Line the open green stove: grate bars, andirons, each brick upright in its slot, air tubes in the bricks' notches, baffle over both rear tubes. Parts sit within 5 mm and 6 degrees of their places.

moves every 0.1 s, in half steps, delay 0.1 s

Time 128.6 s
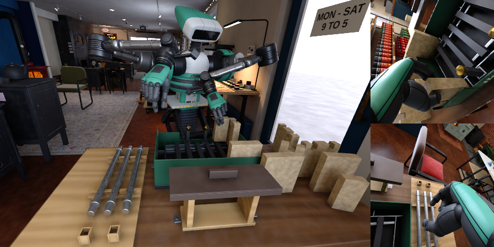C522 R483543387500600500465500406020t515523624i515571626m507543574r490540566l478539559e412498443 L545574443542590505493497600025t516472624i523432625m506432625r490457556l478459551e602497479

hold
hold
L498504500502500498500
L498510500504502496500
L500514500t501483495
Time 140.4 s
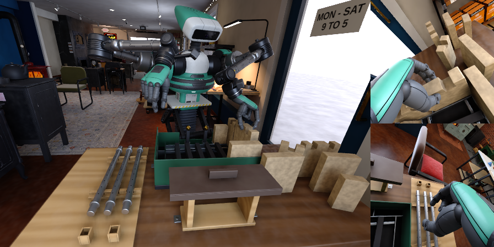C522 R483543387500600500465500406020t515523624i515571626m507543574r490540566l478539559e412498443 L567567409501599483401499488024t515472624i523433625m506432625r490457556l478458551e593492476

hold
hold
L500492500
L500482500
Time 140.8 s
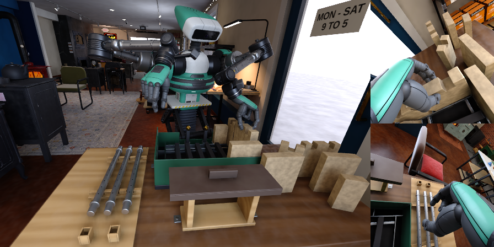C522 R483543387500600500465500406020t515523624i515571626m507543574r490540566l478539559e412498443 L567566409501599483401499488024t515472624i523433625m506432625r490457556l478458551e593492476

L498472498506500500500
L496468496508498502500
L494472498508498502500
L494482498506500500500
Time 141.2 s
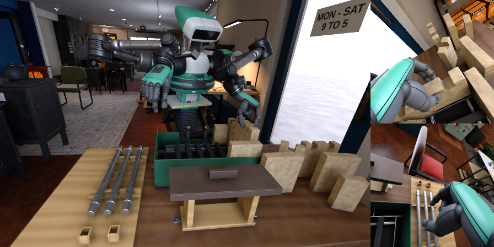C522 R483543387500600500465500406020t515523624i515571626m507543574r490540566l478539559e412498443 L566562408500599487401498487024t515472624i523432625m506432625r490457556l478458551e592491476

L498488500
hold
hold
hold
